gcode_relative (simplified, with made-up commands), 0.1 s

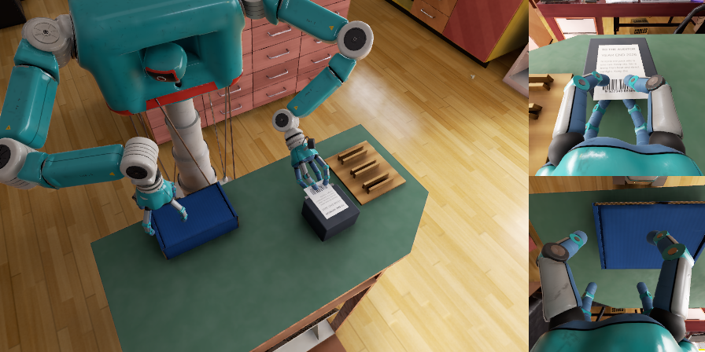R 443 -167 141, 0 -1 -100, 68 73 -1, 102, tips 0 -58 123, 58 0 124, 0 57 123, -57 0 123. L 502 265 75, 91 5 -42, 34 -69 64, 32, tips 0 23 123, 23 0 123, 0 -22 123, -23 0 123. Base. Camera 955 -132 918, -53 26 -81, 43 90 1

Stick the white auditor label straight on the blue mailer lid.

T1 G91 G1 X0.0 Y0.0 Z0.0 A0.0 B0.0 C0.0 S84.7
T1 M100 (thumb) 0.0 6.5 0.0
T1 M100 (index) -5.6 0.0 0.0
T1 M100 (middle) 0.0 -5.7 0.0
T1 M100 (ring) 6.0 0.0 0.0
T2 G91 G1 X0.0 Y0.0 Z0.0 A0.0 B0.0 C0.0 S22.3
T2 M100 (thumb) 0.0 -2.5 0.0
T2 M100 (index) -2.6 0.0 0.0
T2 M100 (middle) 0.0 2.5 0.0
T2 M100 (ring) 2.6 0.0 0.0
